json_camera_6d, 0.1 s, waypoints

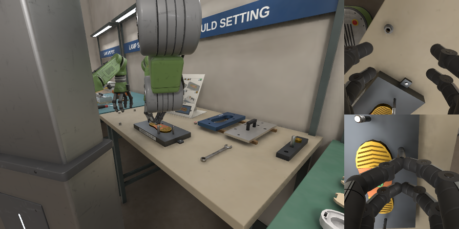R -75 28 754, 3 96 28, -80 19 -57, 0, tips 18 -4 147, 18 8 147, -18 5 147, -18 -6 147. L -281 -40 950, 4 96 29, 28 -29 92, 70, tips 18 43 147, 18 -43 147, -18 -43 147, -18 43 147. Base. Camera 325, -3 -96 -29
{"right": {"position": [-0.075, 0.028, 0.754], "rotation": [0.601, 0.210, -0.772, -0.799, 0.193, -0.570], "gripper": 0.000, "thumb": [0.018, -0.004, 0.147], "index": [0.018, 0.008, 0.147], "middle": [-0.018, 0.005, 0.147], "ring": [-0.018, -0.006, 0.147]}, "left": {"position": [-0.281, -0.040, 0.950], "rotation": [-0.960, -0.044, 0.277, 0.278, -0.286, 0.917], "gripper": 0.070, "thumb": [0.018, 0.043, 0.147], "index": [0.018, -0.043, 0.147], "middle": [-0.018, -0.043, 0.147], "ring": [-0.018, 0.043, 0.147]}, "base": [0.000, 0.000, 0.000]}

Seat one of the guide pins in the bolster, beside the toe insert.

{"right": {"position": [-0.075, 0.026, 0.752], "rotation": [0.601, 0.209, -0.772, -0.799, 0.201, -0.567], "gripper": 0.000, "thumb": [0.018, 0.003, 0.144], "index": [0.018, -0.005, 0.142], "middle": [-0.018, -0.005, 0.142], "ring": [-0.018, 0.004, 0.142]}, "left": {"position": [-0.281, -0.040, 0.948], "rotation": [-0.960, -0.045, 0.277, 0.278, -0.287, 0.917], "gripper": 0.070, "thumb": [0.018, 0.043, 0.147], "index": [0.018, -0.044, 0.147], "middle": [-0.018, -0.043, 0.147], "ring": [-0.018, 0.042, 0.147]}, "base": [0.000, 0.000, 0.000]}
